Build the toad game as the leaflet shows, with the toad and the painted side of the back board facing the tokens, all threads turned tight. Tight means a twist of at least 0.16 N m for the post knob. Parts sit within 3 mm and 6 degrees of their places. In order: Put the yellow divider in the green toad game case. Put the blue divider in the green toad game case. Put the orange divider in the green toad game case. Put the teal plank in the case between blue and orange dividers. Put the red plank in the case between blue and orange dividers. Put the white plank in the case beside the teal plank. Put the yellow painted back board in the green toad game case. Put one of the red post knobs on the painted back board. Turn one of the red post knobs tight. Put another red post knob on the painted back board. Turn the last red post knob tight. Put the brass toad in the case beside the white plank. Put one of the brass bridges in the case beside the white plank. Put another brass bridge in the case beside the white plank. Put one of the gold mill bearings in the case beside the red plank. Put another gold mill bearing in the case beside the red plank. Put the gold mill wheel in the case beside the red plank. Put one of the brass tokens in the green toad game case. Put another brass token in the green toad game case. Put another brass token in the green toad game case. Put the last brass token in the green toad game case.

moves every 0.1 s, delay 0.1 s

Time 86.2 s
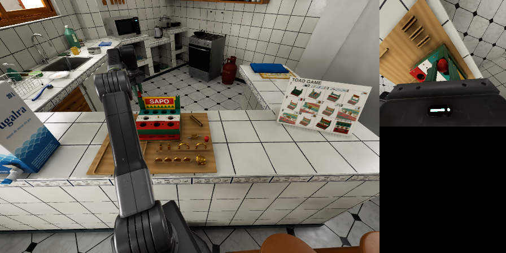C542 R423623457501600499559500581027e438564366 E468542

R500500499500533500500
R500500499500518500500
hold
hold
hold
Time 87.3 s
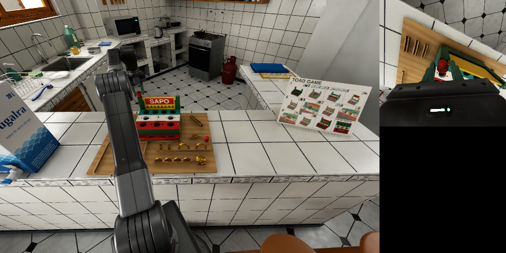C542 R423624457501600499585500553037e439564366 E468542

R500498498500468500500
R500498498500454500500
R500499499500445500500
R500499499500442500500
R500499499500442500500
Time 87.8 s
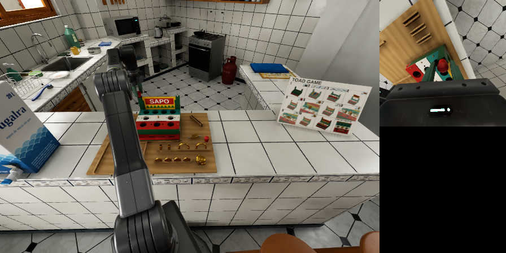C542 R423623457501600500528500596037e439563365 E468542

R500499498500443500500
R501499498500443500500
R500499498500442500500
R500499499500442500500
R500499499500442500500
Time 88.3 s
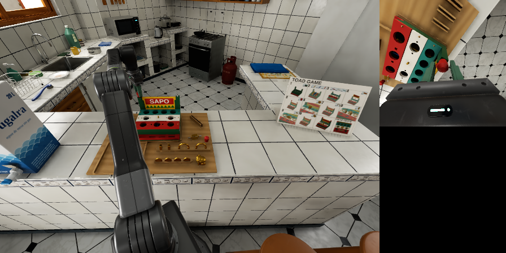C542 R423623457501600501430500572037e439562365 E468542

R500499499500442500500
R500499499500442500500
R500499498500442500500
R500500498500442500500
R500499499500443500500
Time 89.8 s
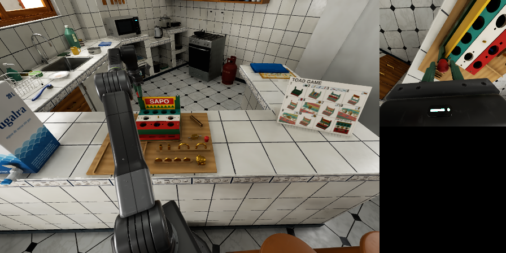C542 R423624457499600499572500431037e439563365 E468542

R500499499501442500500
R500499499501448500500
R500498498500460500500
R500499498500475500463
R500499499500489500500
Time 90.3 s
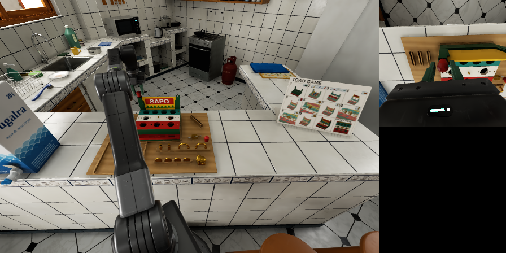C542 R423623457500600499599500512037e439563366 E468542

R500499499500497500500
hold
hold
hold
R500499498500506500500
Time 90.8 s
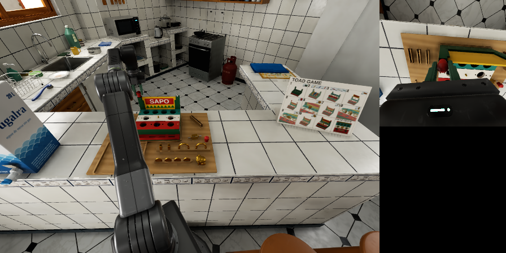C542 R423624457500600499598500518027e439564366 E468542

R500499498500518500500
R500499498500532500500
R500499498500546500500
R500499498500555500500
R500499498500557500500
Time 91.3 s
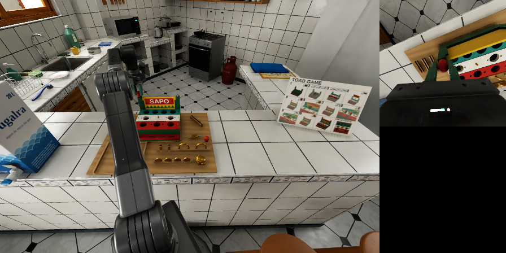C542 R423624457500600499589500455027e439563366 E468542

R500499498500558500500
R500499499500558500500
R500499499500558500500
R500499499500558500500
R500499499500558500500
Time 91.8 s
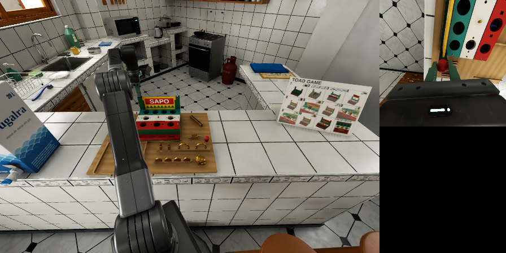C542 R423624457499600500504500400027e439563365 E468542

R500499499500558500500
R500499499500558500500
R500499499500557500500
R500499499500557500500
R500499499500558500500
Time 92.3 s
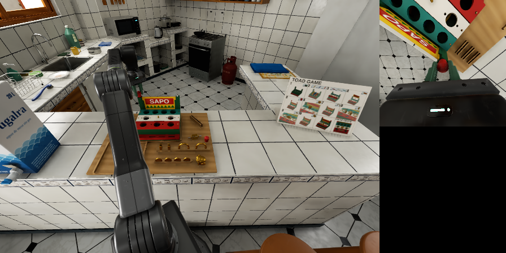C542 R423624457499600501415500447027e439562365 E468542

R500499499500558500500
R500499499500558500500
R500499499500558500500
R500499499500558500500
R500499499500558500500
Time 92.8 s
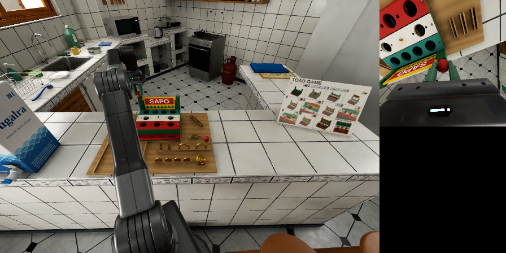C542 R423624457500600501408500539027e439562365 E468542

R500499499500558500500
R500499499500558500500
R500499499500558500500
R500499499500558500500
R500499499500558500500
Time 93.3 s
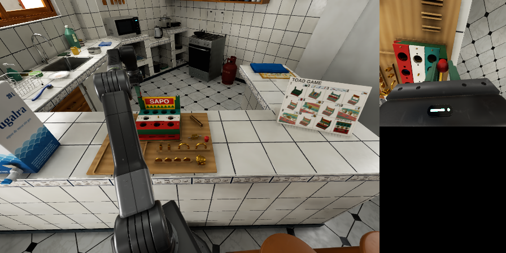C542 R423624457501600500489500599027e439563365 E468542

R500499498500557500500
R500499498500557500500
R500499498500552500500
R500499498500541500500
R500499498500526500500
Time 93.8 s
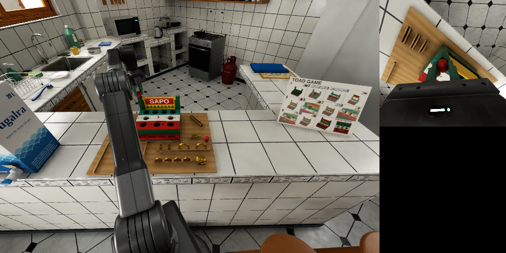C542 R423624457501600499577500564027e439564365 E468542

hold
R500499498500503500500
hold
hold
R500499498500500500510
hold
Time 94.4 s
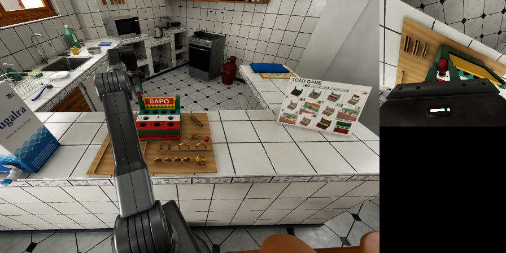C542 R423624457501600499587500550027e439564365 E468542

hold
hold
R500499499500493500500
R500499499500482500500
R500499499500468500500
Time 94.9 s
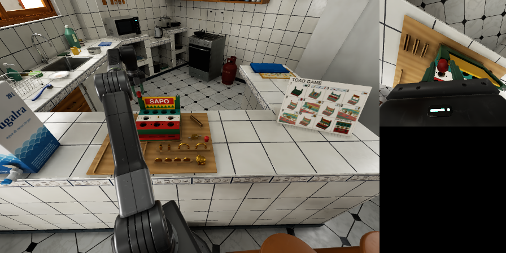C542 R423624457501600499580500560037e439564366 E468542

R500499499500454500500
R500499499500445500500
R500499498500443500500
R500499498500442500500
R500499498500442500500
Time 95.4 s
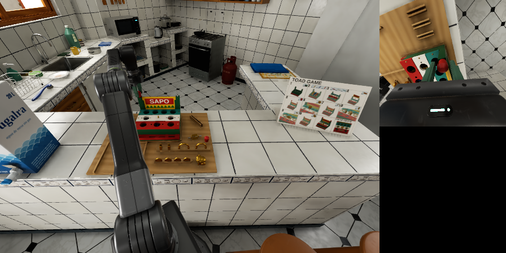C542 R423624457501600500497500600037e438563365 E468542

R500499499500442500500
R500499499500443500500
R501499499500443500500
R501499498500442500500
R500499498500442500500
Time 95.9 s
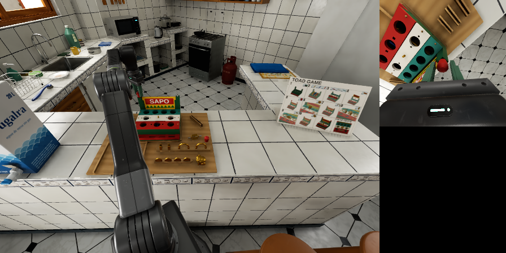C542 R423624457501600501411500546037e439562365 E468542

R499500499500442500500
R500500499500442500500
R500499498500442500500
R500499498500442500500
R500499498500442500500
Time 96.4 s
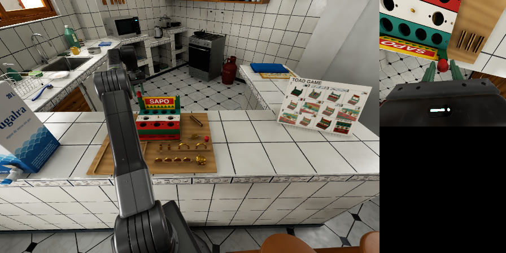C542 R423624457499600501411500454037e439562365 E468542

R500500499500443500500
R500499499500443500500
R500499498500442499500
R500498498500442500500
R500499498500442500500
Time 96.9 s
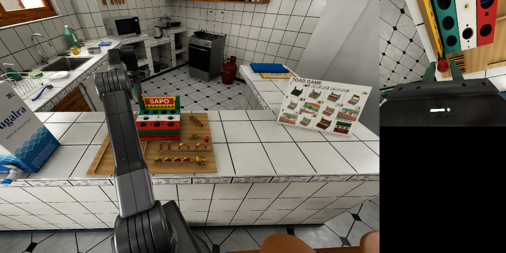C542 R423624457500600500496500400037e439563365 E468542

R501499499500442500500
R500499498501442500500
R500499498501443500500
R500499498500443500500
R500499499500442500500
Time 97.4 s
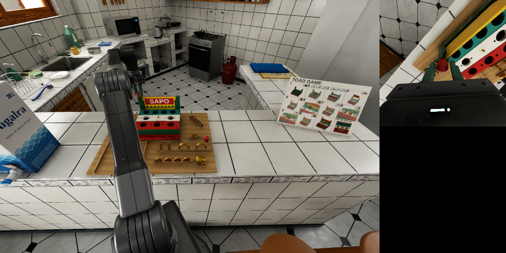C542 R423624457500600499590500457037e439563366 E468542

R500499499500448500500
R500499498500460500500
R500499498500475500463
R500499499500488500500
hold
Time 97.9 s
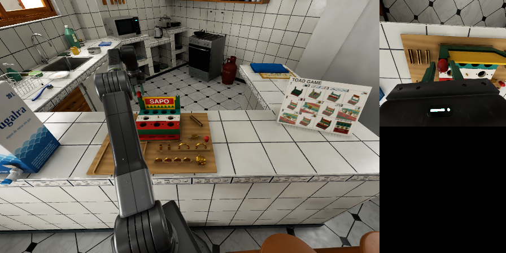C542 R423624457500600499598500518033e439564366 E468542

hold
hold
hold
R500499499500507500500
R500499499500518500500
R500499499500532500500
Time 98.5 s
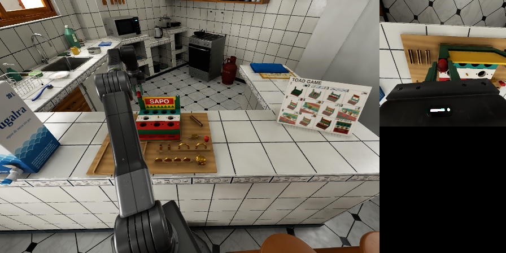C542 R423624457500600499599500511027e439564366 E468542

R500499499501546500500
R500499499501555500500
R500499499500558500500
R500499499500558500500
R500499499500558500500
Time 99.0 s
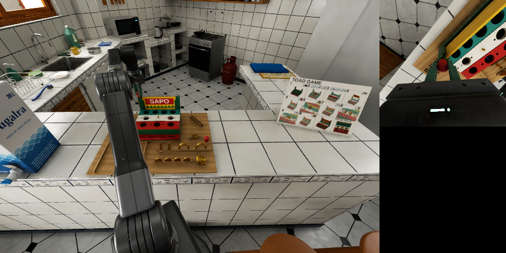C542 R423624457500600499571500429027e439564366 E468542

R500499499500558500500
R500499499501558500500
R500499499500558500500
R500499499500557500500
R500499499500557500500
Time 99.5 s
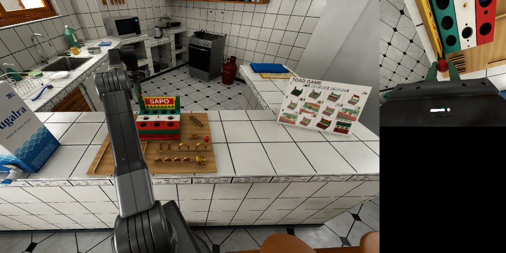C542 R423624457499600500473500404027e439563365 E468542

R500499499500558500500
R500499499500558500500
R500499499500558500500
R500499499500558500500
R500499499500558500500
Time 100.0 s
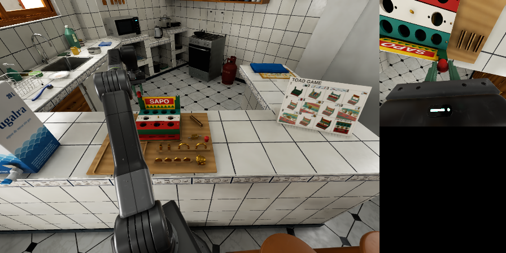C542 R423624457500600501403500477027e439562365 E468542

R500499499500558499500
R500499499500558500500
R500499499500558500500
R500499499500558500500
R500499499500558500500
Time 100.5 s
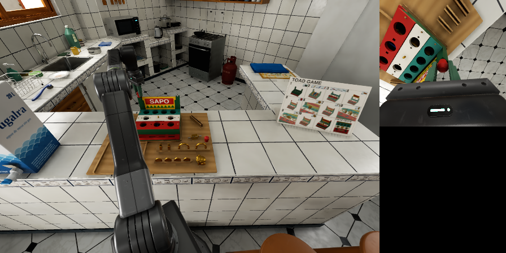C542 R423624457500600500440500580027e439563365 E468542

R500499498500557500500
R500499498500557500500
R500499498500558500500
R500499498500558500500
R500499498500558500500
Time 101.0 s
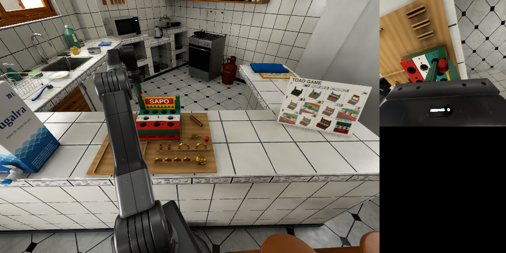C542 R423624457501600500531500595027e439563365 E468542

R500499498500552500500
R500499499500540500500
R500499499500526500500
R500499499500512500500
hold
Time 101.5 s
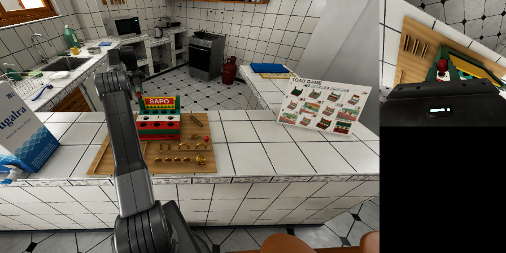C542 R423624457501600499586500551027e439563366 E468542

hold
R500499498500500500510
hold
hold
hold
hold
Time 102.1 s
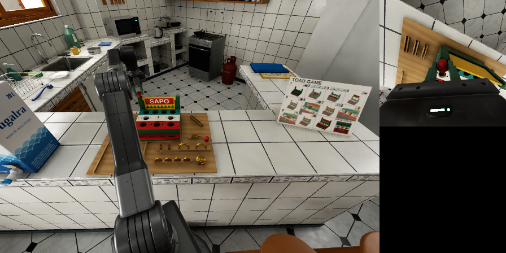C542 R423624457500600499587500550037e439563365 E468542

hold
R500499499500498500500
R500499499500487500500
R500499499500474500500
R500499499500459500500
R500499498500447500500
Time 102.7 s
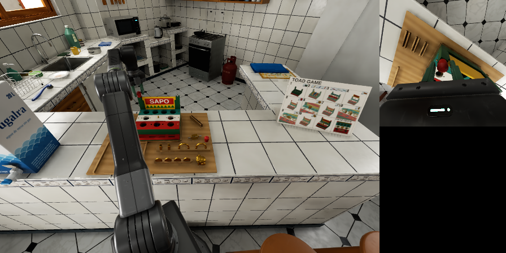C542 R423624457501600499576500565037e439564366 E468542

R500499498500441500500
R500499499500440500500
R500499499500440500500
R500500499500442500500
R500499498500452500500
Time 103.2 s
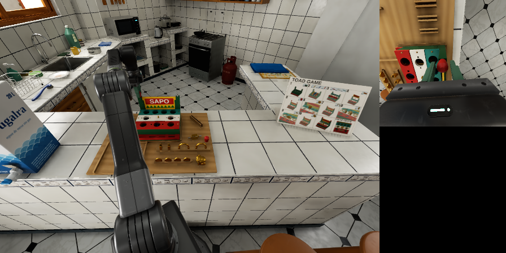C542 R423624457501600500471500596037e439563365 E468542

R500499498500465500463
R500499498500481500500
R500499499
hold
hold
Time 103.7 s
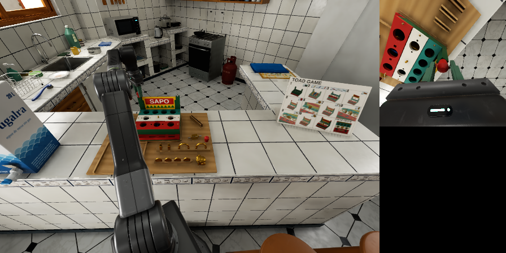C542 R423624457501600500434500575035e439563365 E468542

hold
R500499499500502500500
R500499499500512500500
R500499499501525500500
R500499499501541500500
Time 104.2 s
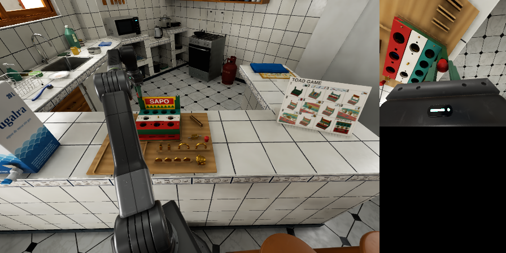C542 R423624457501600500443500582027e439563365 E468542

R500499499500554500500
R500499499500559500500
R500499498501560500500
R500499498501560500500
R500499498500559500500
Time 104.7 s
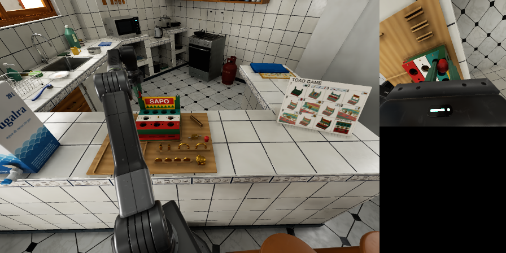C542 R423624457501600500547500588027e439563365 E468542

R500499498500549500500
R500499498500536500500
R500499498500520500500
R500499498500508500500
hold
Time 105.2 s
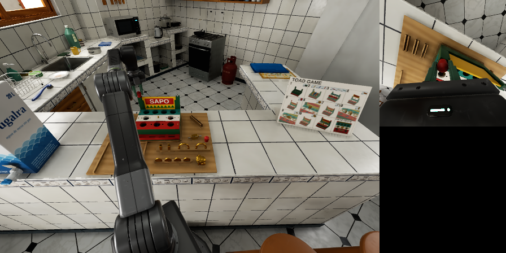C542 R423624457501600499586500552027e439564366 E468542

R500499499
hold
hold
R500499499500501500513
hold
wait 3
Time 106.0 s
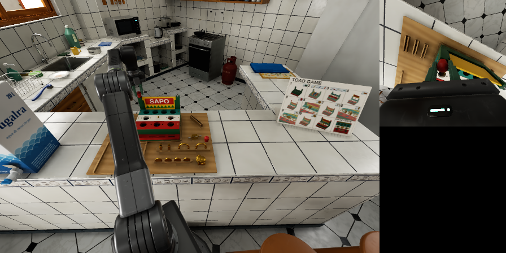C542 R423624457501600499586500551032e439564366 E468542

hold
hold
R500499498
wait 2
R500488498501500500504
R502477498501499500500
R510472494500497500500
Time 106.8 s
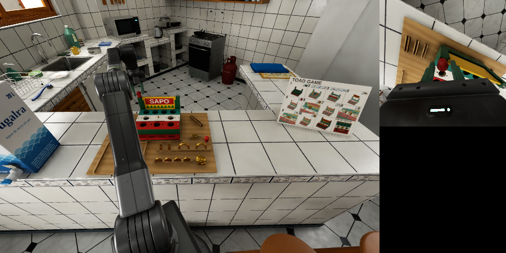C542 R423621457501600500586500551040e439563365 E468542

R521478488500493500500
R538488480500484500500
R551499473500475500500
R557509471500467500500
R557516470500461500500
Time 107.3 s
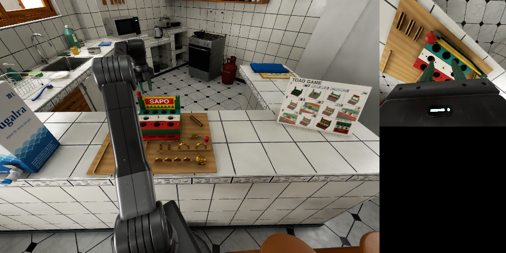C542 R440615448500600500568500573044e447549358 E468542

R556520471500456500500
R555523471500453500500
R553525471500450499500
R553527470500448499500
R553527470500448500500
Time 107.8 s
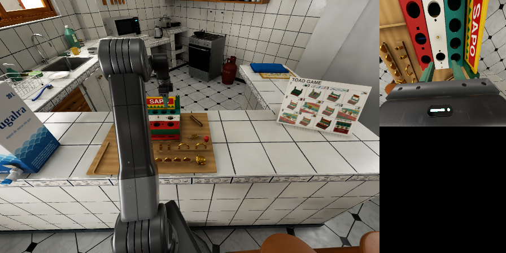C542 R470627433500600501491499600044e462536347 E468542

R553527471499448500500
R552527471500448499500
R552528471500448499500
R552527470500449499500
R552527470500451500500
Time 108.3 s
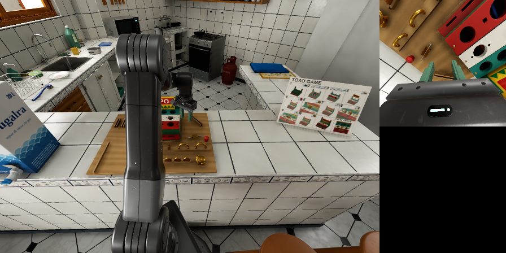C542 R498643418500600500414500551044e474533344 E468542

R550525471500455500500
R546523473500460499500
R536519478500468499500
R526514483500477499500
R516509490500486499500
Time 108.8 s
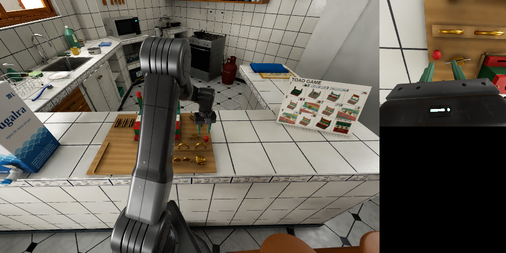C542 R521655405499600500402500482044e487535344 E468542

R508505494499493499500
hold
R500500499500499500500
hold
hold
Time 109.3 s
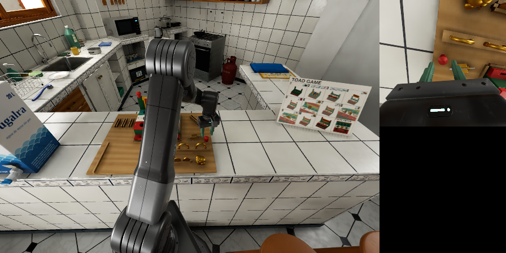C542 R525657403500600500404500472044e490536344 E468542

R499506499
R499513499
R499517499
R499516499
R499513499
